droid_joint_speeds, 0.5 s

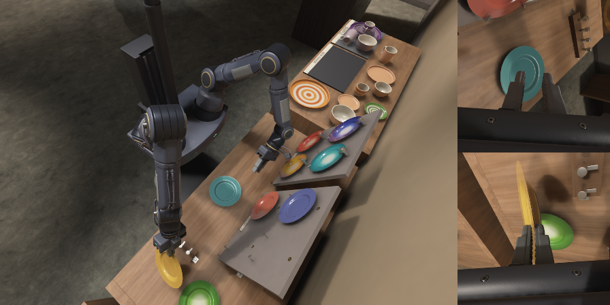R joints -14 39 -56 118 11 3 -32, 400 -463 214, 23 -39 -89, 15 92 -37, 4. L joints -13 50 -20 104 61 48 105, 454 42 207, -2 -71 -70, -39 -64 66, 22. Torso joints 570. Base. Camera 589 -441 1147, -27 43 -86, 78 62 6

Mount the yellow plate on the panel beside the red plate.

[-0.64, 0.35, -0.44, -0.46, 0.58, 1.08, 1.12, 1.00, 0.26, 0.46, 0.20, 0.30, 0.74, -0.49, -0.41, 0.80, -0.001, 0.000, 0.000, 0.000]
